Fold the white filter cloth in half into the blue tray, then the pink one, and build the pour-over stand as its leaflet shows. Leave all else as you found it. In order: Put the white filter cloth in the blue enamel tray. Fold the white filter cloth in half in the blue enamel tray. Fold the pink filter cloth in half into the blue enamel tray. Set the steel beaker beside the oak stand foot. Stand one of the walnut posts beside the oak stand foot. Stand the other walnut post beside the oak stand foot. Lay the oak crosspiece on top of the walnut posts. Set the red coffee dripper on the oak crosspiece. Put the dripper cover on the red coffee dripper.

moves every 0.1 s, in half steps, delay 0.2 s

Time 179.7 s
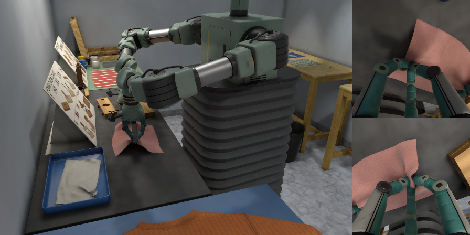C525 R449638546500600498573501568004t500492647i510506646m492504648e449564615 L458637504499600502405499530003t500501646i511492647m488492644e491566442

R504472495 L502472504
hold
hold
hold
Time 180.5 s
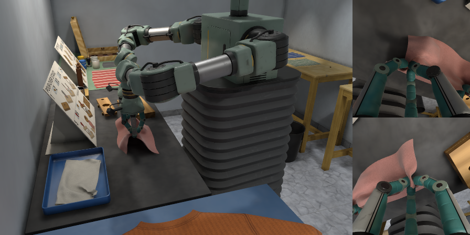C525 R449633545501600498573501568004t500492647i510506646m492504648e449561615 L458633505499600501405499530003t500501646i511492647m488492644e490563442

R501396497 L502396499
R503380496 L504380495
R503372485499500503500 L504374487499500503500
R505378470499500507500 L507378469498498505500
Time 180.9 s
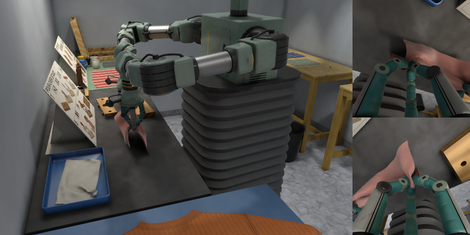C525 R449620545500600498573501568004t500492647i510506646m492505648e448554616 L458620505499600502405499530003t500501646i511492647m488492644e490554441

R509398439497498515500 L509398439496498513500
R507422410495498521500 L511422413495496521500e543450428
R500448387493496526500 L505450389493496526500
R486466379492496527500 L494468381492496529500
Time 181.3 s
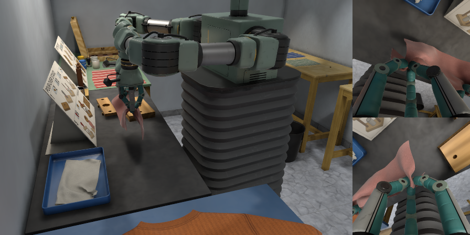C525 R449603538494600496573507568004t500492647i510506646m492504647e446544609 L459602497493600500405493529003t500501646i511492647m488492644e494541434

R466480380493496526500 L473482383493496526500
R449486389492496524500 L451486390492496524500
R431486398493498522500 L434488399494496519500
R420488404494498519500 L423490405494498519500
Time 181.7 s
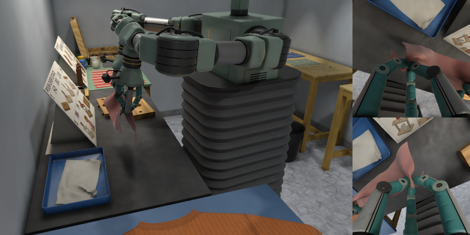C525 R445599518480598493569520569004t500492647i510506646m492505647e442540591 L455598478478597496406480527003t500501646i511492647m488492644e503538420

R412490410496498518500 L417490410495498516500
R409490412495498516500 L413492412495498516500
R406490416495498516500 L410492414496498513500
R404490420496498513500 L407492418496498513500
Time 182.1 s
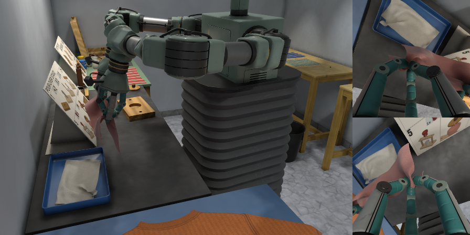C525 R430597503470595490566528570004t500492647i510506646m492505647e441539578 L441597463469595493408472527003t500501646i511492647m488492644e507539416

R402494420496498513500 L406492420496498513500
R401496423496498513500 L403494422497498515500
R401500423496498513500 L403496422497498515500
R401502423496498513500 L404502424498498513500
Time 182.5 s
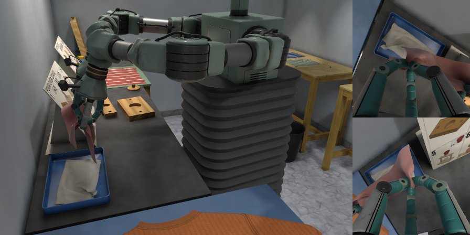C525 R414596489464592488563534570004t500492647i510506646m492505647e442539566 L425596449463592491410466526003t500501646i511492647m488492644e507540416

R401508423496498513500 L404510424498498513500
R405518426496500513500 L408520428498498513500
R421538440497500511500 L423536439498498513500
R440550455498500510500 L443548455
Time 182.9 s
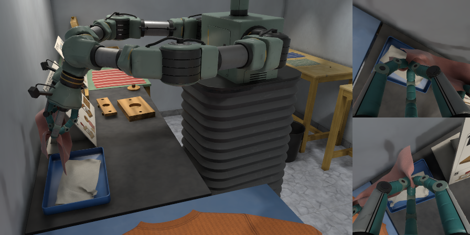C525 R397597476458590486560539570004t500492647i510506646m492505647e445543552 L409598436457590489412461526003t500501646i511492647m488492644e502544421

R465542476 L466540475497500506500
L485522490
hold
R504498503
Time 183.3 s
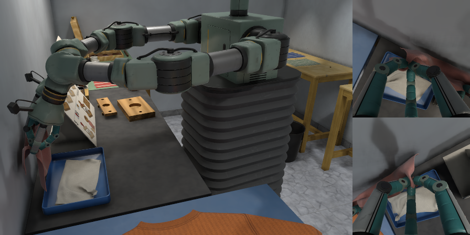C525 R389604469455588486559542569004t500492647i510506646m492505647e448549542 L401605430454588488413458526003t500501646i511492647m488492644e499550426

hold
R504500503498500501500
hold
hold
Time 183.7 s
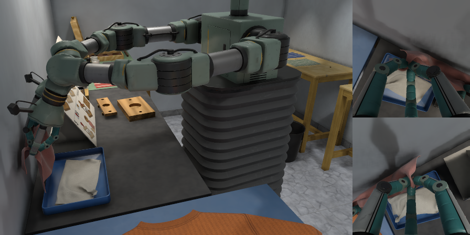C525 R389604469454588485558542569004t500492647i510506646m492505647e448549542 L401605430453588488413457526003t500501646i511492647m488492644e499550426

hold
hold
hold
R503496505 L503494505
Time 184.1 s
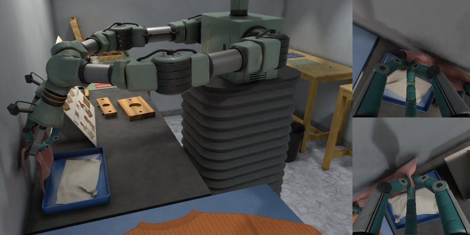C525 R389605469454587485558543569004t500492647i510506646m492505647e448549542 L401605430453588488413457526003t500501646i511492647m488492644e499550426

hold
hold
R505496504 L505496504
hold
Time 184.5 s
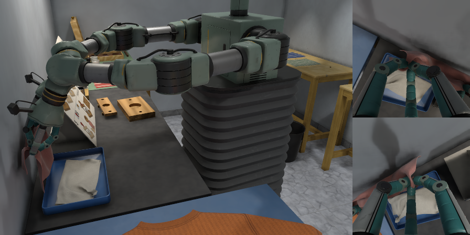C525 R389605470454588485558543569004t500492647i510506646m492505647e448549542 L401605430453588488413457526003t500501646i511492647m488492644e498550426

hold
hold
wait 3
R505518504 L506518503
R509540504500498500500 L509540504
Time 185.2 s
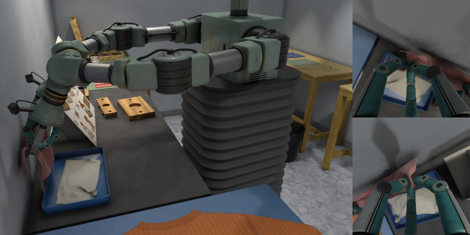C525 R389605470454587485558543569004t500492647i510506646m492505647e448549543 L401604430453588488413457526003t500501646i511492647m488492644e499550426

R515558508501498497500 L514560506502500499500
R523562509 L521562509504498498500
R532556513502500495500 L533558512502500495500
R542550516501500493500 L544550515503500492500
